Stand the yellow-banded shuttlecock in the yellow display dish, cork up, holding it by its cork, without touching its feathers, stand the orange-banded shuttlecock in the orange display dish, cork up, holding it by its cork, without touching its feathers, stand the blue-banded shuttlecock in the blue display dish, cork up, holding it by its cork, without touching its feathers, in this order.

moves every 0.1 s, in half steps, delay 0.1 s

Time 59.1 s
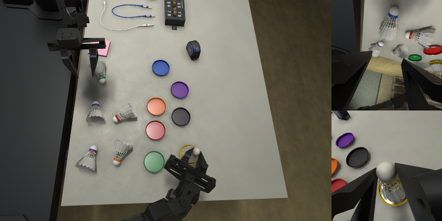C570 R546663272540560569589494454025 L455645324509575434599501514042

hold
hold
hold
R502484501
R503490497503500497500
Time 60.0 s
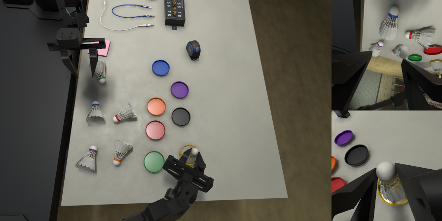C570 R545666272540560569589494454025 L455645324509575434599501514042

hold
hold
hold
R507488494501502498517
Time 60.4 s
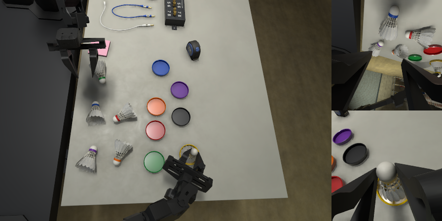C570 R545667272540560570589494454025 L455645324509575434599501514042

hold
hold
hold
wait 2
R504458493502498491500 L494470516
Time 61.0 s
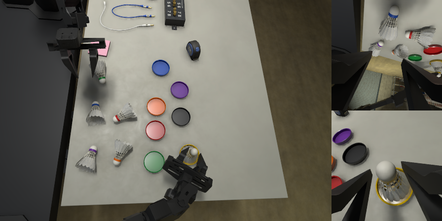C570 R545667272540560569589494454042 L455645324509575434599501514042

R499430490500492484500 L486476539495498497500
R487410483493478467500 L475482562
R475394476488462447500 L471486572
R459404472482450432500 L475484562
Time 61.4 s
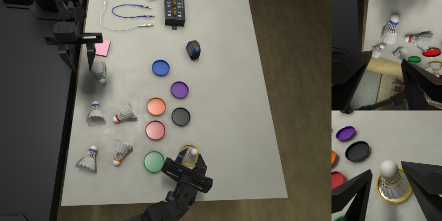C570 R544664271539559571591485462042 L452645330509575434599501514042

R446422469479442427500 L481482546
R434442470477438423500 L490480525
R425454474477436423500
R422466477477434421500
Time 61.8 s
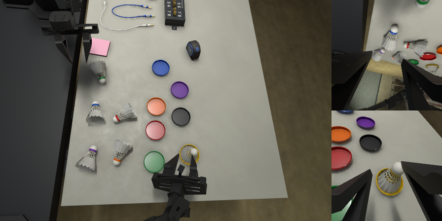C570 R534658267535555576585447499042 L448646338509575434599501515042

R418476478475432420500
R416482479474430418500
R414488479474428416500
R411492478473426414500
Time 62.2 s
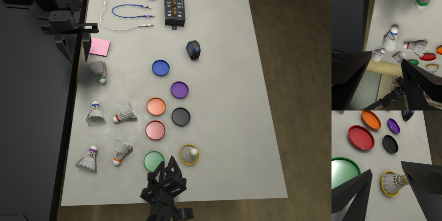C570 R520660264527555579547421539042 L448646338509575434599501515042

R409496479472424412500
R408498481472422410500
R405498486472420410500
R405498484471420413500
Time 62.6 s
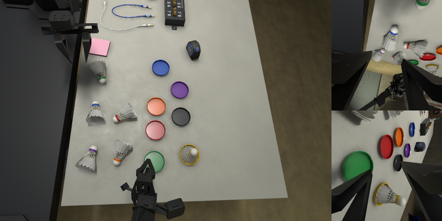C570 R505663261518558580483422560042 L448646338509575434599501515042

R405498484471422413500
R405498484471422413500
R409498483472422412500
R419494482475430422500
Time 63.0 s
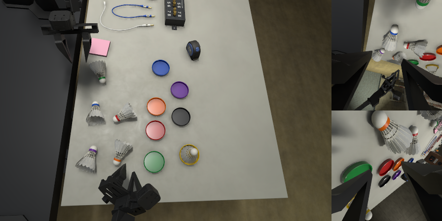C570 R490666258512564576426455550042 L448646338509575434599501515042

R431490483479442435500
R451488488485460452500
R467486492491472465500
R481486497494484479500
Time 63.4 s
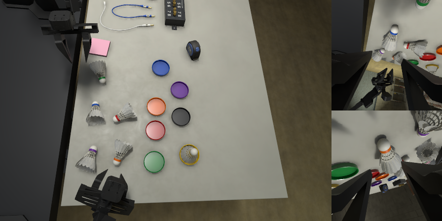C570 R480666255511569571404488526042 L448646338509575434599501515042

hold
hold
hold
R503510518501500496500
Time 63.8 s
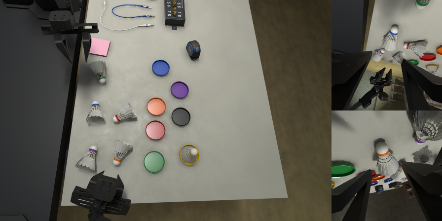C570 R478666254511570570403494522042 L448646338509575434599501515042

R504534532501500498500
R508552545
R511554551502500499500
R515546548
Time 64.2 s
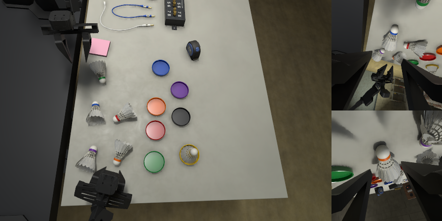C570 R478673258512571570403494522042 L448646338509575434599501515042

R518536543
R516528535
R514520529
R513512526
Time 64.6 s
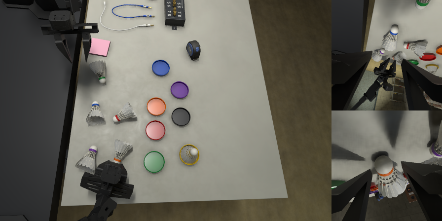C570 R479680264511571570403494522042 L448646338509575434599501515042

R514504521
R513498517
hold
hold
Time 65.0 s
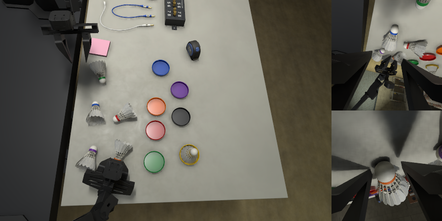C570 R480683265512571570403493523042 L448646338509575434599501515042

hold
R509488510503500495480
hold
hold
R508488508501498496493
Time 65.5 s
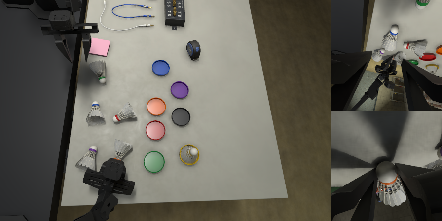C570 R480683266512570570403494523025 L448646338509575434599501515042

hold
hold
R508488508503500497504
hold
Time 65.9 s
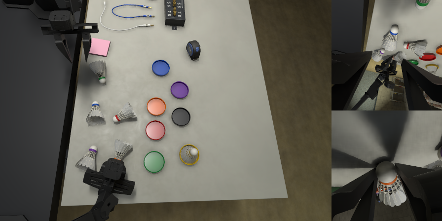C570 R480683266512571570403494523025 L448646338509575434599501515042

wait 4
R512472505503500495500
R517452502502500493500
R520422507498496486500
R526398514492488477500
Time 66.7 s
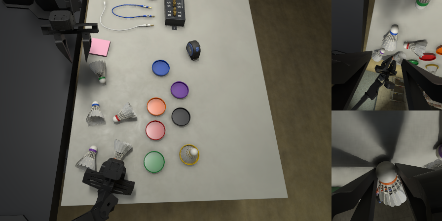C570 R480682265512571569403493523025 L448646338509575434599501515042

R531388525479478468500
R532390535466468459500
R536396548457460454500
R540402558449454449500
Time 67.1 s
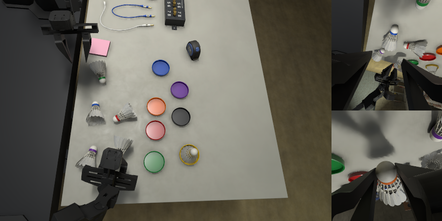C570 R483669268513579560401506513025 L448646338509575434599501515042

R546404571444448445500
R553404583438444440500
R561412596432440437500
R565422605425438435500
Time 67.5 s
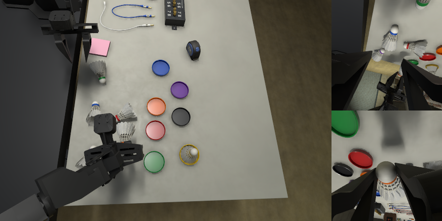C570 R489657278522590537407531480025 L448646338509575434599501515042

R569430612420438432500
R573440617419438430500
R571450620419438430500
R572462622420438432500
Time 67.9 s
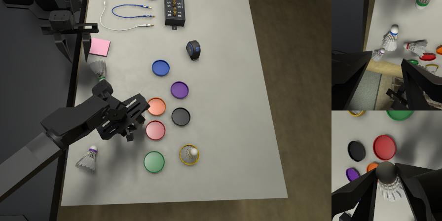C570 R499651294545589507435538434025 L448646338509575434599501515042

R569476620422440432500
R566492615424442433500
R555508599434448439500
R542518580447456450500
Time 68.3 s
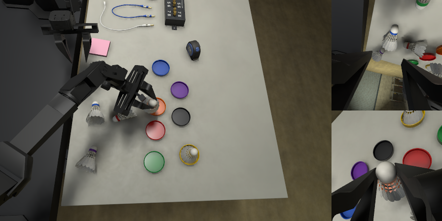C570 R510652312573568491474515405025 L448646338509575434599501515042

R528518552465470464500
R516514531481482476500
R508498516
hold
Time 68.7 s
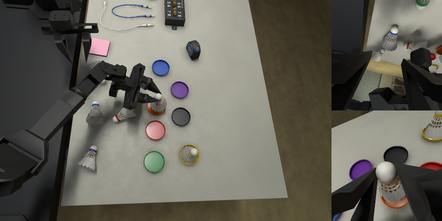C570 R514659319584553490491496401025 L448646338509575434599501515042

R500480508
hold
R500482506501498498500
R503482503503500503500
R506482500503500510500
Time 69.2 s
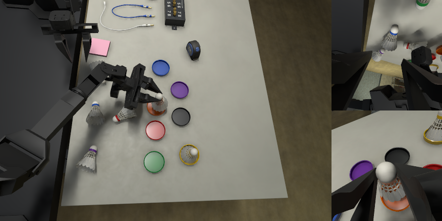C570 R514660319585551491491496400025 L448646338509575434599501515042

R511482501504502515500
R514482498507502517500
R514490496506504513500
R509494495
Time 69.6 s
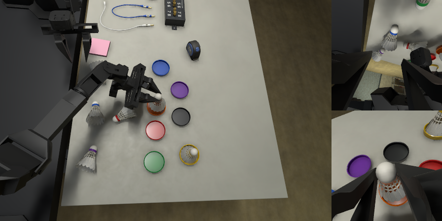C570 R514661320581558490492494400025 L448646338509575434599501515042

R506490498
R504484501504500499500
hold
hold
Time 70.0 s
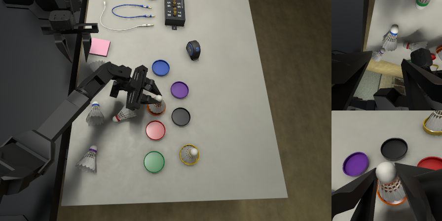C570 R514663319578562490491494401025 L448646338509575434599501515042

R501486504
R496490509501498496500
R496496509
R496500509501498496500
R496500509
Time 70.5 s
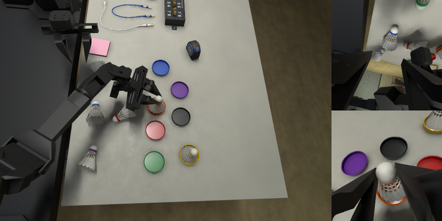C570 R514664319578561489491494401025 L448646338509575434599501515042

R496500507
R498494507501498498500
R498490507
hold
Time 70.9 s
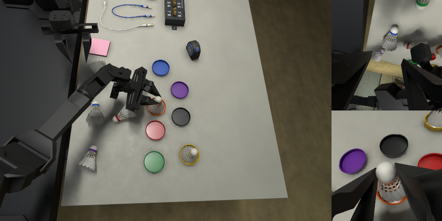C570 R514667319578561489492493401025 L448646338509575434599501515042

hold
R498482507503498497517
hold
hold
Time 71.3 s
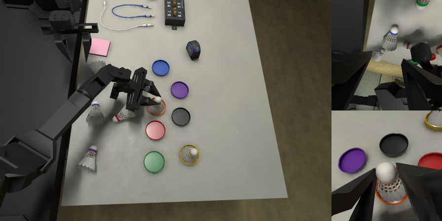C570 R514667319578561489492493401041 L448646338509575434599501515042

hold
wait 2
R496452507
R492426508507498496500 L505482497
R486398502 L509496481495502497500
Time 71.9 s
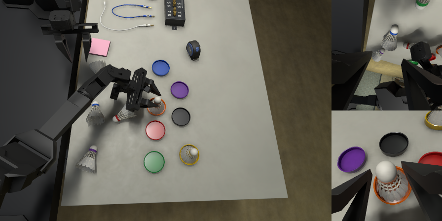C570 R514668319578562489492493401042 L448646338509575434599501515042

R486370493511498493524 L517518464
R499356459 L525548446497502497500
R521362422 L530566434
R543380389507500494500 L528568433495502497500
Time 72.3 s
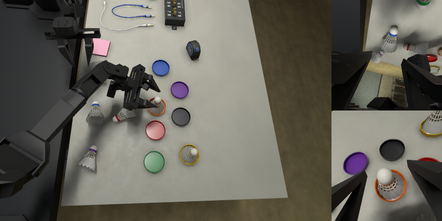C570 R512659317578562490493493401066 L450651335509575434599501514042

R562398368504502493500 L527562437
R561416370 L523542448
R546426393 L520522457
R526432427505500495500 L513502470
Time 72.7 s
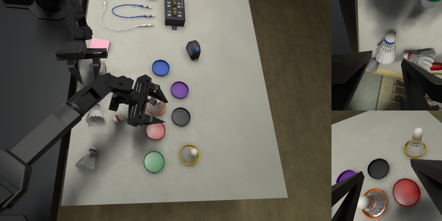C570 R519648300578561490492493401066 L453664327508575434599501513042

R513438455
R506446476
R503452487
L505482486
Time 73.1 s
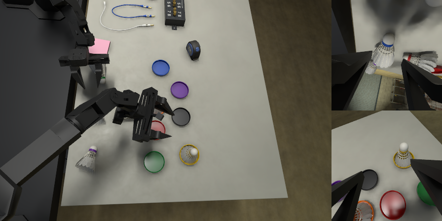C570 R522644290578561489492493401066 L454666325508575434599501514042

hold
L504486484
L505500474
L507518463
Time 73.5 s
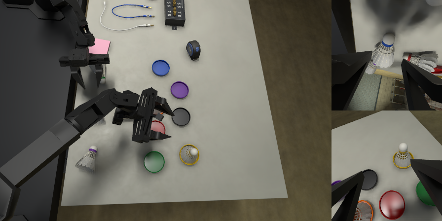C570 R522644290578561490492493401066 L455666324508575434599501514042

L509534454495502497500
L507540450
L508538452
L509530454
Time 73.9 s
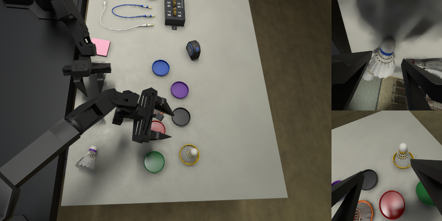C570 R522644290578561490492493401066 L455674319508575434599501512042

L508522459
L507514465
L506506469
L505498474
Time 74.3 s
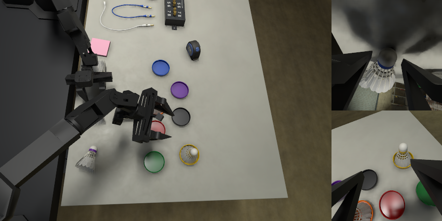C570 R522644290578561489492493401066 L456681315508575434599501513042

hold
hold
hold
hold
L503482487495502495480
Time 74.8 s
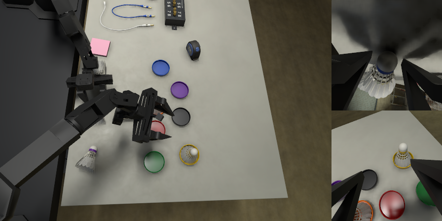C570 R522644290578561489492493401066 L456682314508575434599501513042

hold
L503482487495502497500
L501484489496502499493
hold
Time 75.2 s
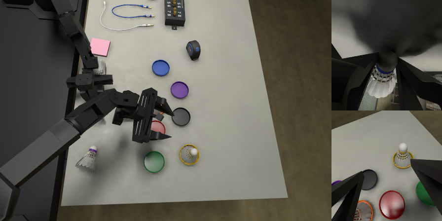C570 R522644290578561489492493401066 L456682314508574434599501513025

hold
hold
hold
L511460493497500495500
L515440496498500492500
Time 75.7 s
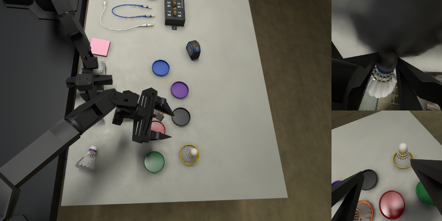C570 R522644290578561489492493401066 L456682314507574433599501512025

L519424501502502491500
L524410504507506486500
L532406512518512481500
L544404526531516475500
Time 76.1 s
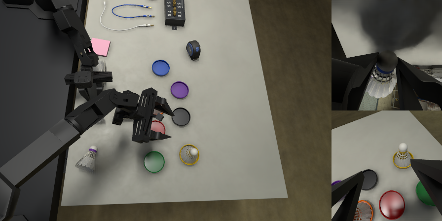C570 R522644290578561489492493401066 L456677316507578438599500512025

L566404545552524470500
L592404567571530463500
L620400586586532458500
L638400600593534454500
